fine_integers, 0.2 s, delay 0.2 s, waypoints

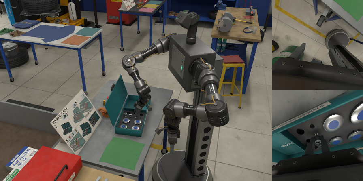R 407 -99 902, 28 -20 -94, 57 82 0, 20. L 330 451 1071, 0 0 -100, -26 -97 0, 79. Base. Camera 773 1464 2168, -19 -82 -54, -97 24 -2
40701,-9930,90222,8414,26719,-1482,2013,32976,45094,107124,31115,-4151,-44,7923,0,0,0

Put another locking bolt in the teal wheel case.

40724,-10009,89811,8439,26705,-1399,16,32875,45170,107119,31101,-3938,-59,7923,9,-2,4
